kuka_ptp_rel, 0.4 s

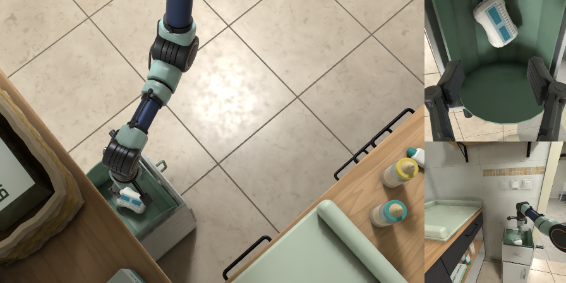R joints 64 12 85 -3 -89 -64, 181 -406 719, 1 -14 -99, 0 -99 14, 70. Torso joints 327. Base. Camera 540 -368 2084, -21 16 -96, 65 76 -2

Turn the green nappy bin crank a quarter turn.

PTP_REL {A1 5.93, A2 -17.24, A3 21.00, A4 -2.43, A5 5.78, A6 -6.11}
